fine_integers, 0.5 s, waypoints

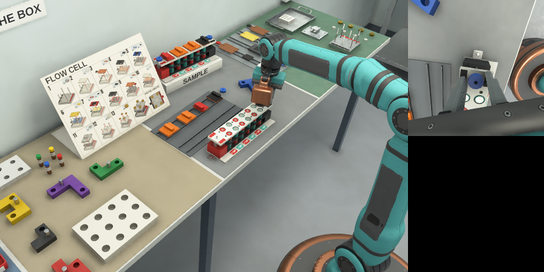R 646 8 93, 1 0 -100, -77 -63 -1, 33. Camera -273 859 1030, 62 -39 -68, -51 -86 3
64622,815,9266,-28366,13418,-66,3317

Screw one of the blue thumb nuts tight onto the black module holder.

64617,871,9260,-31161,4054,-2,3317
